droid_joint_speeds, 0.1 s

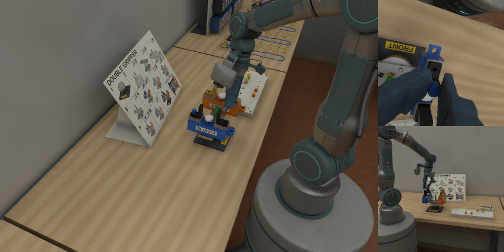R joints 20 -2 127 14 64 -38, 352 -63 1086, -5 25 -97, -18 95 25, 14. Torso joints 174. Base. Camera 10 661 1695, 42 -61 -67, -81 -59 3

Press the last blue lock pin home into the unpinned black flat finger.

[-0.04, 0.10, 0.21, 0.09, -0.32, -0.11, 0.91, 0.000, 0.000, 0.000, 0.00]
